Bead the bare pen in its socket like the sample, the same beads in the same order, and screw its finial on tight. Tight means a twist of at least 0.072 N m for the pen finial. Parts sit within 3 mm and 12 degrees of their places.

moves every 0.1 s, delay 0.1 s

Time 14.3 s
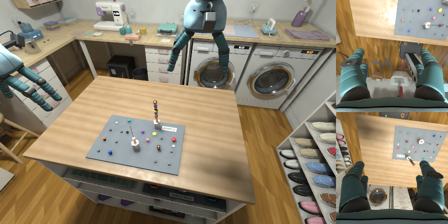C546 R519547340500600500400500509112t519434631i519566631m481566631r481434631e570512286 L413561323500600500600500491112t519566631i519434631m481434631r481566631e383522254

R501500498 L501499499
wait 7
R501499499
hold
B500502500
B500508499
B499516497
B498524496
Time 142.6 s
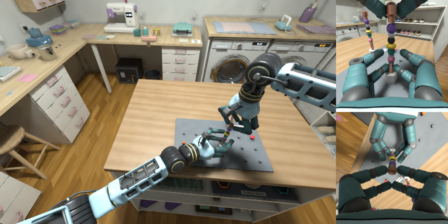C546 R557601331500600500448500586013t519486609i519515609m481506609r481493609e609546275 L553618329590511542542500409032t519524631i519476631m481487629r481509628e437616266

Rt500511492i500484488m500487487r500513487
R499499498500502500500t500513489i500480484m500483483r500517483
R499499497500508500500i500482485
R500499496500516500500t500512491i500482485r500516486e501497499
R500499494500528500500m500484486e501495498
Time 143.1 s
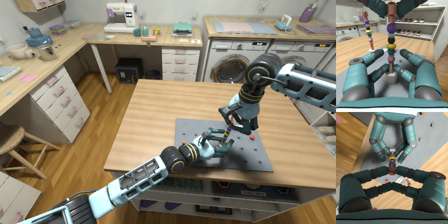C546 R557601331500600500455500589009t519488607i519513608m481504607r481495607e609546274 L553618329590511542542500409032t519524631i519476631m481487629r481509628e437616266

R501498492500540500500
R500498490500554500500
R499498489500564500500
R497499488500571500500
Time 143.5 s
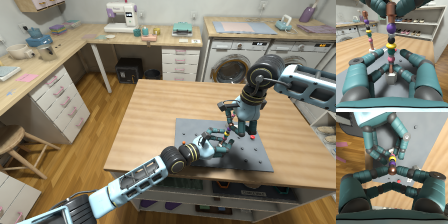C546 R558601329500600500508500600009t519488608i519513608m481504607r481495607e610545273 L553618329590511542542500409032t519524631i519476631m481487629r481509628e437616266

R494499488500573500500
R492499489500574500500e500497500
R490498491500575500500e498495502
R489498493500575500500e496495504
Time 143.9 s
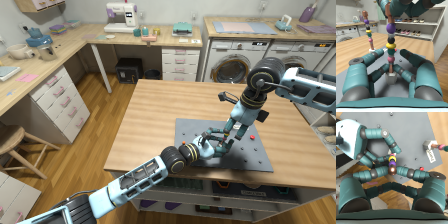C546 R556601325500600500579500561009t519488608i519513608m481504607r481495607e611544272 L553618329590511542542500409032t519524631i519476631m481487629r481509628e437615266

R488499495500575500500e495495505
R488499497500575500500
R487499499500575500500
R488498502500575500500
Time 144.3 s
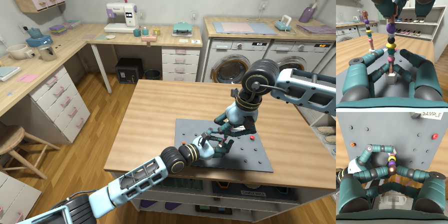C546 R552602325500600500598500480009t519488608i519513608m481504607r481495607e609543274 L553619329590511542542500409032t519524631i519476631m481487629r481509628e437616266

R489498505500575500500
R491499507500574500500e490494509
R492499508500574500500
R495498509500575500500
